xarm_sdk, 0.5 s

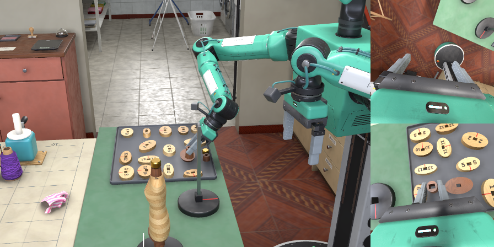R 524 -190 908, 62 -11 -78, -18 -98 0, 28. L 431 416 1228, 0 0 -100, 0 -100 0, 110. Base. Camera 906 1199 1714, -23 -87 -44, -97 26 -1
right.set_servo_cartesian([523.9, -189.8, 908.0, -179.7, -39.2, -10.7])
right.set_gripper_position(215)
left.set_servo_cartesian([431.0, 416.3, 1227.7, 180.0, 0.1, 0.0])
left.set_gripper_position(850)
base.move(0.0, 0.0, 0.0)

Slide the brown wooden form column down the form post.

right.set_servo_cartesian([532.3, -136.1, 1038.9, -179.8, -39.1, -10.2])
right.set_gripper_position(95)
left.set_servo_cartesian([431.0, 416.7, 1227.3, 180.0, 0.1, 0.0])
base.move(-0.1, 0.0, 0.0)
